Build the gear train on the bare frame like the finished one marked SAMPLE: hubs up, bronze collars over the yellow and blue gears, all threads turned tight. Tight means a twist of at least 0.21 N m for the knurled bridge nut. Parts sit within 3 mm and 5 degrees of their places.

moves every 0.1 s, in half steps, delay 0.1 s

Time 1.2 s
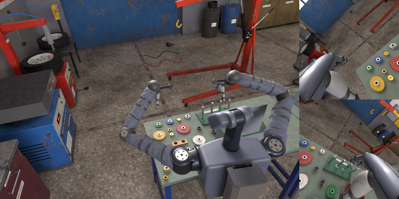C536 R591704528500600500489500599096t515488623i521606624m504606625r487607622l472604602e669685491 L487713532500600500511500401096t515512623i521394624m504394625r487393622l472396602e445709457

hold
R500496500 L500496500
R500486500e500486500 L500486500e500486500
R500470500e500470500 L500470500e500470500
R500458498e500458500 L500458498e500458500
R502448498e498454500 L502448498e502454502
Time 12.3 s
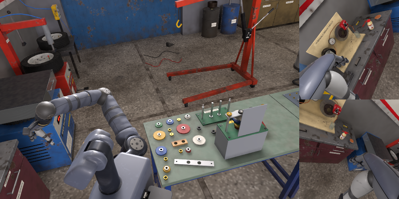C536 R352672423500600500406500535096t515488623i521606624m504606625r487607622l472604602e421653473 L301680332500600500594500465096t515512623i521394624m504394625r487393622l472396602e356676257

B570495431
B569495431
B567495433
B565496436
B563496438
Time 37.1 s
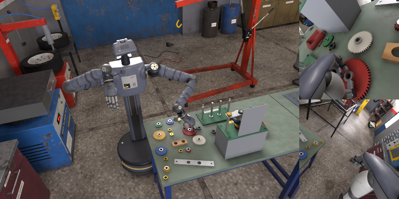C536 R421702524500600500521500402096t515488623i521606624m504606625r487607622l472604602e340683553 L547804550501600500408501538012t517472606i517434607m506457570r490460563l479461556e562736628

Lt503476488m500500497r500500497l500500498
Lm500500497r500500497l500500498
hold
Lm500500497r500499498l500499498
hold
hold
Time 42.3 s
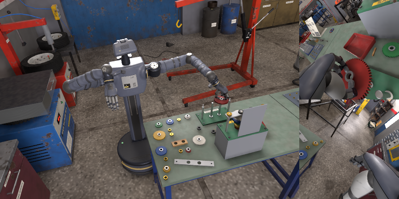C536 R421702524500600500521500402096t515488623i521606624m504606625r487607622l472604602e340683553 L615761588499600501408499539012t519472607i518435609m506455563r490457556l478458551e562708673

L496496503501500494500
L496500503501500496500
L499504504
L498506502
L498504500t500476486i505524483
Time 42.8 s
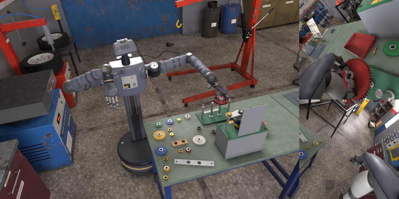C536 R421702524500600500521500402096t515488623i521606624m504606625r487607622l472604602e340683553 L615763589502600502408501539012t519472607i518435609m506455563r490457556l478458551e562708673

L498502500
L498502500
hold
hold
hold
hold
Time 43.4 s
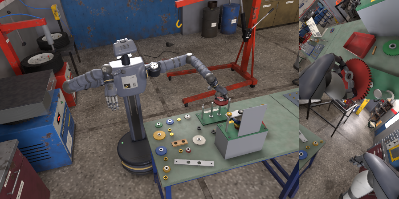C536 R421702524500600500521500402096t515488623i521606624m504606625r487607622l472604602e340683553 L615765589502600502408501539012t519472607i517435609m506455563r490457556l478458551e562708673

hold
L496492501
hold
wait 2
L496506503
L496520503496500501500
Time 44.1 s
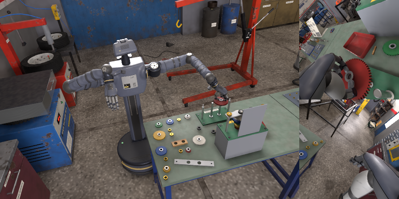C536 R421702524500600500521500402096t515488623i521606624m504606625r487607622l472604602e340683553 L614765589502600502408501539012t519472607i517435609m506455563r490457556l478458551e562708673

L496528503489500504500
L499528504481500508500
L499522504477500509500
L497520505475500509500
L497518505475500509500
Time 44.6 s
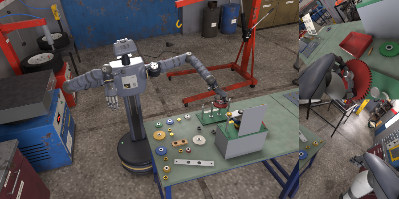C536 R421702524500600500521500402096t515488623i521606624m504606625r487607622l472604602e340683553 L614773589497599488408502539012t518472607i517435609m506455563r490457556l478458551e561707676

L498520502476500511500
L496522503476500511500
L497522505475500509500
L497524505477500509500
L496532503479500508500
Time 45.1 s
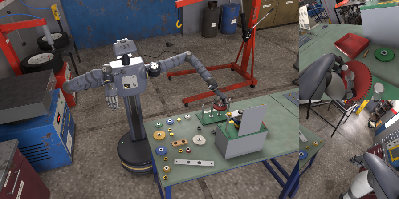C536 R421702524500600500521500402096t515488623i521606624m504606625r487607622l472604602e340683553 L614779588488593466408502538012t517472607i517435609m506455563r490457556l478458551e559706679

L498548502487500507500
L498562502
L496560501
L496548501
L496530501
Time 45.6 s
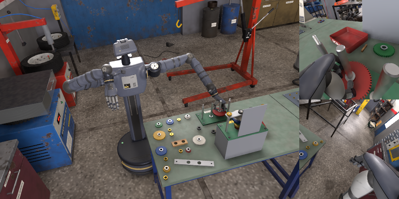C536 R421702523500600500521500402096t515488623i521606624m504606625r487607622l472604602e340683553 L614794588484590459408501538012t516472607i517435609m506455563r490457556l478458551e561708675

L496516501
L496504501
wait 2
L498500500t502482491i504519488
Lt500493498i501507497
L498498500t500501500i500499500
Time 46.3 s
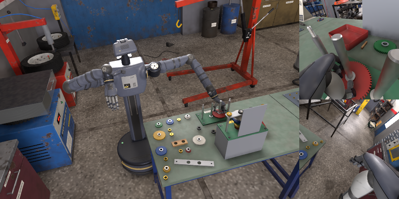C536 R421702524500600500522500402096t515488623i521606624m504606625r487607622l472604602e340683553 L614798588485590459408502538012t517472607i517435609m506455563r490457556l478458551e562710672

Lt499502500i499498500
L498498500t500504501i500496500
L498496500t500505501i500496500
L498486502t500506500i499493499m500501505r500502504l500501504
L500470502t500503499i499496499m500502507r500501503l500501503
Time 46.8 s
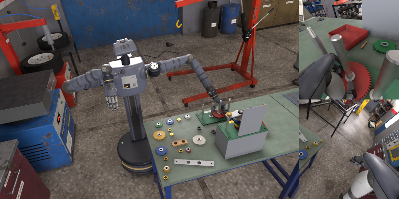C536 R421702524500600500521500402096t515488623i521606624m504606625r487607622l472604602e340683553 L614797588485590459408502538018t516476608i517431609m506455563r490457556l478458551e562710672

L500444500t500501498m500502507r500502507l501502506
L498420500i500501499m500500506r500501504l500501502
L498402500m500500505l500500502e481482540
L498394498r500500502l500500502e481486538
L487396486r500500502e485492529
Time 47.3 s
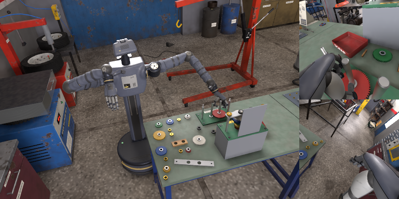C536 R421702524500600500521500402096t515488623i521606624m504606625r487607622l472604602e340683553 L614781588485590459407502538021t516479606i517428608m506456572r490460562l478460556e559705679

L476410472500500500500r500500502
L455440448r500500502l501500502
L437474429r500500502
L429496416
L429508416l500501501
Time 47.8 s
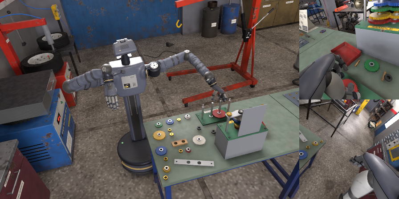C536 R421702524500600500521500402096t515488623i521606624m504606625r487607622l472604602e340683553 L605761578485590459407502538021t516479606i517428608m506457574r490460565l479460559e559705681

L429518418
L429522418
L427524418
L429526420
L429528420
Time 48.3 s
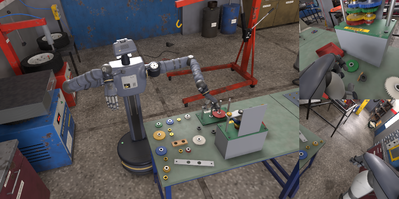C536 R421702524500600500521500402096t515488623i521606624m504606625r487607622l472604602e340683553 L586765556485590459407502538021t516479606i517428608m506457574r490460566l479461560e565711665

L429532420500500502500
L430534422
L432536424
L432536424
L432538424e486532409
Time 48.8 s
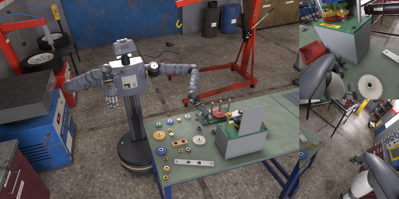C536 R421702524500600500521500402096t515488623i521606624m504606625r487607622l472604602e340683553 L567774534484590459407501538021t516479606i517428608m506457574r490460566l479461560e566722642

L432540424e478534407
L434540423e473536414
L433546426
L435546427500500500500
L440548434
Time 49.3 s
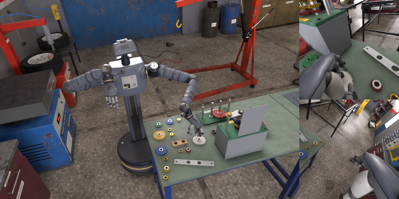C536 R421702524500600500521500402096t515488623i521606624m504606625r487607622l472604602e340683553 L549785513484590459407501538021t516479606i517428608m506457574r490460566l479461560e560732618

L450546444
L466540464
L482528481
L495514493
hold
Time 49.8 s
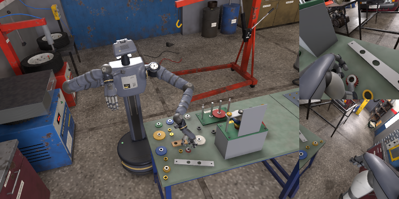C536 R421702523500600500521500402096t515488623i521606624m504606625r487607622l472604602e340683553 L537797500484590460408500538021t516479606i517428608m506457574r490460566l479461560e551740604

hold
hold
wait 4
L502500500
hold
L500500500
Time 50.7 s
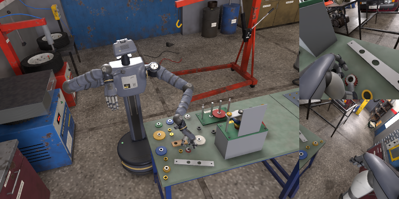C536 R421702524500600500521500402096t515488623i521606624m504606625r487607622l472604602e340683553 L538797500484590459407500538021t516479606i517428608m506457574r490460566l479461560e550740604

hold
L498504502
L498510502
L500518500
L500522500500502502500
L500522500e498502498
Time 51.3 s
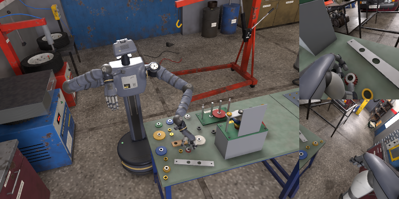C536 R421702524500600500521500402096t515488623i521606624m504606625r487607622l472604602e340683553 L538800500484590460408500538021t516479606i517428608m506457574r490460566l479461560e550741604

L500516500500500500500
L500508500
L500504500
hold
hold
hold
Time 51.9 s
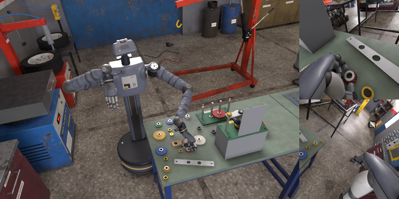C536 R421702524500600500521500402096t515488623i521606624m504606625r487607622l472604602e340683553 L538803500483590460408500539021t516479606i517428608m506457574r490460566l479461560e549742603

Lt501492500i501508500
Lt501488500i501512500
Lt501489500i501511500
Lt500497500i500501499
Lt500500498i501504497m500500499r500500499l500499499
Lt500496496i502508494m500500497r500500497l501500497
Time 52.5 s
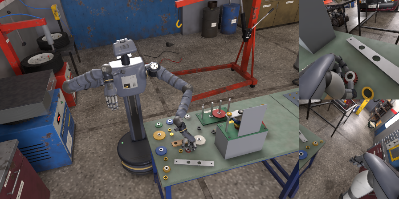C536 R421702524500600500521500402096t515488623i521606624m504606625r487607622l472604602e340683553 L538803500483590460408500539013t517473608i517432609m506457574r490460566l479461560e549742603

Lt500494496i502511494
Li501508496m500500497r500500497l501499497
Lt501492497i501509497m500500497r500500497l501500497
Lm500500497
Lt501492497m500500497r500500497l500500498
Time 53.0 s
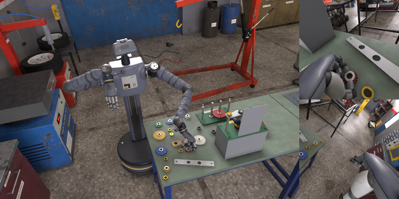C536 R421702524500600500521500402096t515488623i521606624m504606625r487607622l472604602e340683553 L538803500483590460408500539012t517473606i518435607m506457569r490460562l479461555e549742603

Li502510496m500500497r500500497l500500498
hold
Lm500500497r500499497l500499498
hold
hold
L503492504m500499498r499499499l500499499
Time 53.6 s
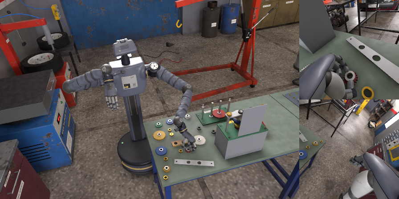C536 R421702524500600500521500402096t515488623i521606624m504606625r487607622l472604602e340683553 L538803500483590460408500539012t517473607i518435608m506456565r491459557l479460552e549742603

L505484507
L512472518
L521462533r500498499l500499499
L537452552
L548448566
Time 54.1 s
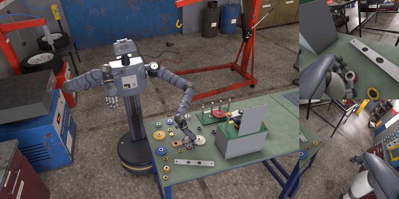C536 R421702523500600500521500402096t515488623i521606624m504606625r487607622l472604602e340683553 L540798504483590460408500538012t517472607i518435608m506455563r490458556l478459551e553739608

L553446575
L556448577
L556452579e533454585
L556454579e527450588
L556454579
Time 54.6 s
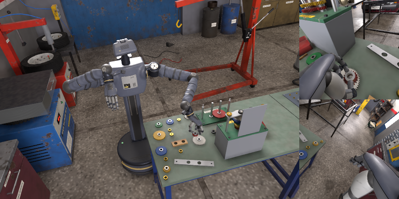C536 R421702524500600500522500402096t515488623i521606624m504606625r487607622l472604602e340683553 L554784524483590460408500538012t517472607i518435608m506455563r490457556l478458551e564729629

L556454581
L556456581
L556458581500500500500
L558458580
L559460582
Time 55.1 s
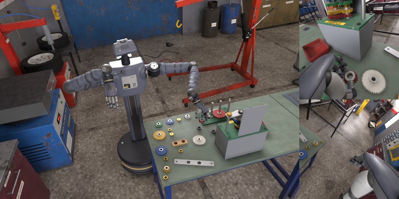C536 R421702524500600500521500402096t515488623i521606624m504606625r487607622l472604602e340683553 L570772546483590459408500538012t517472607i518435608m506455563r490457556l478458551e566717654

L557462583
L557462583
L559464582
L561468582
L556476579e469476561
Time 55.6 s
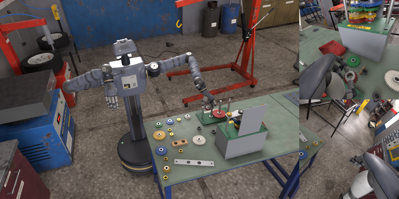C536 R421702524500600500521500402096t515488623i521606624m504606625r487607622l472604602e340683553 L585762568483590459408500538012t517472607i518435608m506455563r490457556l478458551e560706676

L550484570
L534496548
L519508527
L508508511
hold
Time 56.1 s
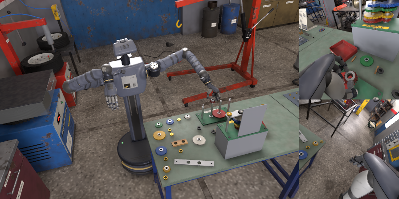C536 R421702524500600500522500402096t515488623i521606624m504606625r487607622l472604602e340683553 L596759584483590459408500538012t517472607i518435608m506455563r490457556l478458551e554701687

hold
hold
hold
L500502500
L500506500
L500510500
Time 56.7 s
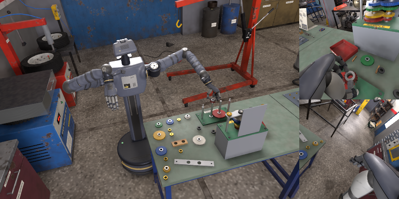C536 R421702524500600500521500402096t515488623i521606624m504606625r487607622l472604602e340683553 L597760584483590460408500538012t517472607i518435608m506455563r490457556l478458551e554701687

L498510500
L498510500
L498508500
L500510500
L500510500
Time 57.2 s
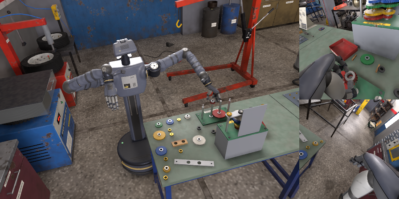C536 R421702524500600500521500402096t515488623i521606624m504606625r487607622l472604602e340683553 L597763584483590460408500538012t517472607i518435608m506455563r490457556l478458551e555701687

L500508500
L500506500
hold
hold
hold
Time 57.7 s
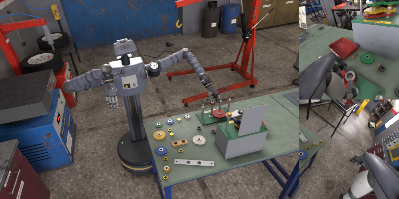C536 R421702524500600500521500402096t515488623i521606624m504606625r487607622l472604602e340683553 L597765584483590460408500538012t517472607i518435608m506455563r490457556l478458551e555701686

L500512500
L500528500
L500548500
L500562500
L500570500
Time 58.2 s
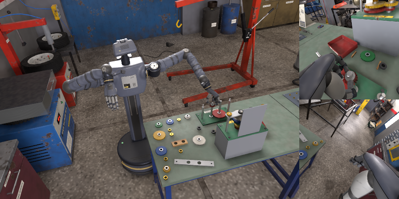C536 R421702524500600500521500402096t515488623i521606624m504606625r487607622l472604602e340683553 L597773584483590460408500538012t517472607i518435608m506455563r490457556l478458551e556702685

L498572500
L498570500
L500568500
L500560500
L498548500
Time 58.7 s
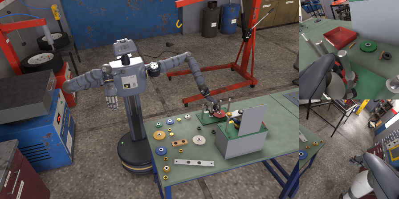C536 R421702524500600500521500402096t515488623i521606624m504606625r487607622l472604602e340683553 L597792584483590460408500539012t517472607i518435608m506455563r490457556l478458551e560707679

L500532502
L500520502
hold
hold
hold
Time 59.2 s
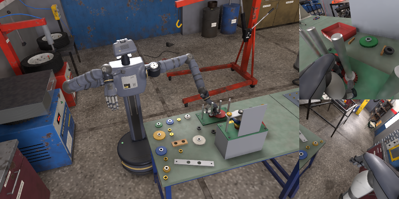C536 R421702524500600500521500402096t515488623i521606624m504606625r487607622l472604602e340683553 L597798584483590459408500538012t517472607i518435608m506455563r490457556l478458551e561710676

Lt500494498i501508497
Lt500498499i500503499
L500498500t500501500i500499500
L500496500t500502500i500498500
L500484500t500504501i500497500
L500468500t500505501i500496500
L498442500t499504500i499495500m500501505r500502504l500502504
L498416500m500502507l500501503e484474532
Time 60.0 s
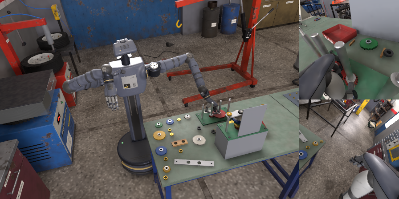C536 R421702524500600500521500402096t515488623i521606624m504606625r487607622l472604602e340683553 L597793584483590460408500538019t517477608i518431608m506455563r490457556l478458551e560709677

L500398500m500501509r500502507l501502506e482472532
L498392498m500500506r500500504e481472530
L482396493m500499504r500500503l500500503e481478530
L462408485r500500502l500500502
L433438472504502499500r500500502l500500502
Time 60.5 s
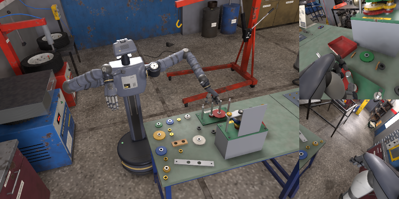C536 R421702524500600500521500402096t515488623i521606624m504606625r487607622l472604602e340683553 L594766583484590460408500538021t516478607i517428608m506457573r490459563l478460557e556702686

L409468463506504497500m500500501r500500502
L396492459507506495500r500500502
L394504457509506494500
L396512457511508494500r500501501l501501501
L396518457511508494500
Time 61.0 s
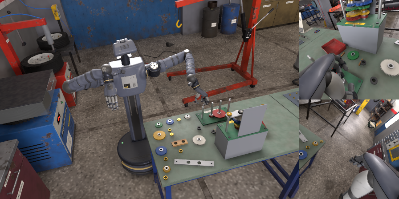C536 R421702524500600500521500402096t515488623i521606624m504606625r487607622l472604602e340683553 L569761573486593466409502542021t516479607i517428608m506456574r490459566l478460559e558703682

L396522459511510494500
L396524459513510493500
L398526459513510493500
L398530459513508493500
L398532459515508493500e505558369
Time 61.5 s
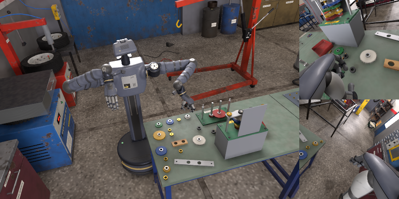C536 R421702524500600500521500402096t515488623i521606624m504606625r487607622l472604602e340683553 L542767563490597478413502550021t516479607i517428608m506456574r490460566l479461560e566714659

L398534459515510493500
L400536458513510491500
L399542461513508493500
L401542462513508493500
L403546462511508494500
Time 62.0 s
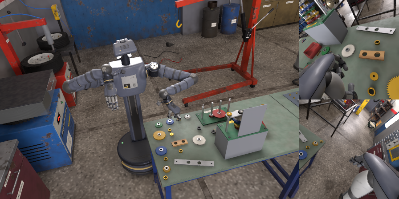C536 R421702524500600500521500402096t515488623i521606624m504606625r487607622l472604602e340683553 L514777552495599491418501557021t516479607i517428608m506456574r490460566l479461560e562730623

L405550463509508494500e433544399
L410554465509506494500e429538410
L419556469507506495500e433538429
L432558475504504497500e441536450
L458548484
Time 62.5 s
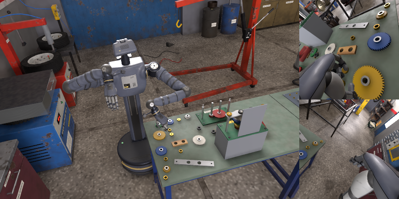C536 R421702523500600500521500402096t515488623i521606624m504606625r487607622l472604602e340683553 L491792543500600500421500562021t516479607i517428608m506456574r490460566l479461560e544742597

L480534494
L496516499
hold
L500500502
hold
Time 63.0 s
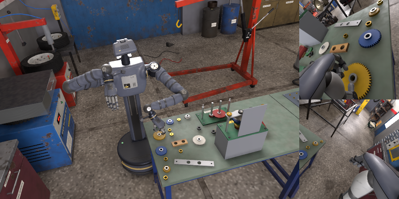C536 R421702524500600500522500402096t515488623i521606624m504606625r487607622l472604602e340683553 L487798541500600500422500562021t516479607i517428608m506456574r490460566l479461560e539747593

L500500500
hold
L500504500
L500510500502500500500
L500518500
L500522500
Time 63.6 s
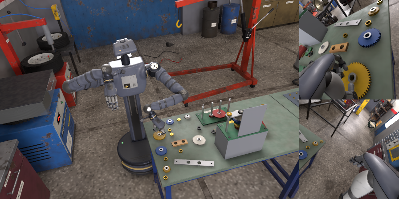C536 R421702524500600500521500402096t515488623i521606624m504606625r487607622l472604602e340683553 L487799541500600500422500562021t516479607i517428608m506456574r490460566l479461560e539747593

L500522500
L500516500
L500510502
L500506502
hold
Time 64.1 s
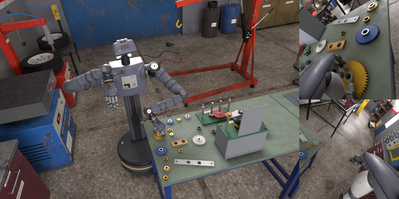C536 R421702524500600500521500402096t515488623i521606624m504606625r487607622l472604602e340683553 L487803541500600500421500562021t516478607i517428607m506456574r490460566l479461560e538749594

hold
Lt501491500i501508501
Lt501488500i501512501
hold
Lt500497499i500502499
Lt501490494i502511493m500500497r500500498l500499498
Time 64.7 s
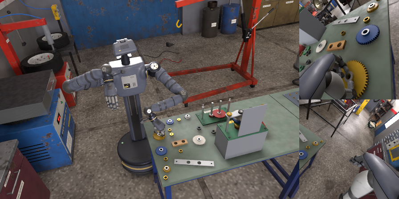C536 R421702524500600500521500402096t515488623i521606624m504606625r487607622l472604602e340683553 L487803541500600500421500562012t517473608i517434608m506456574r490460566l479461560e538749594

Lt502481489i504519487r500500497l500500497
Lt503479489i505521487m500500497l501500497
Lt503476488i505523487m500500497r500500497l501500497
Lt502476488m500500497r500500497
Lm500500497l500500498
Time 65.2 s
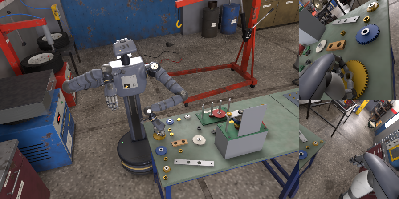C536 R421702524500600500521500402096t515488623i521606624m504606625r487607622l472604602e340683553 L487804541500600500421500562012t517473606i517435607m506456571r490460563l479461556e538749594

L500504500m500500497r500500497l500500498
hold
Lm500500497r500499497l500499498
hold
Lm500500497l500499498
Lm500499498r499499498
hold
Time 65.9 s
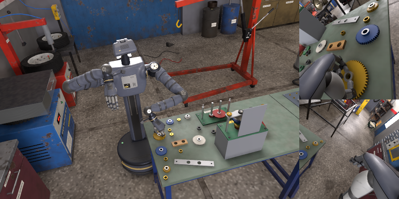C536 R421702524500600500521500402096t515488623i521606624m504606625r487607622l472604602e340683553 L487804541500600500421500562012t517472606i517435607m506456564r490459558l479460552e538749594

hold
Lm500499499r500498499l500499499
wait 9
L502496500
L508486500
L524470499
L542452498
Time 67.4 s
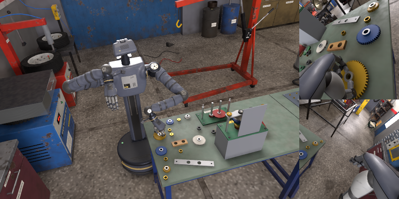C536 R421702523500600500521500402096t515488623i521606624m504606625r487607622l472604602e340683553 L488802541500600501422500562013t517473607i517435608m506455562r490457556l478459551e539749595

L565438500t503475486i505523485e548456529
L584436500500498500500e557448540
L594442500500496500500e559448552
L596448504500494500500e554454559
L599450507498494500500e549458566
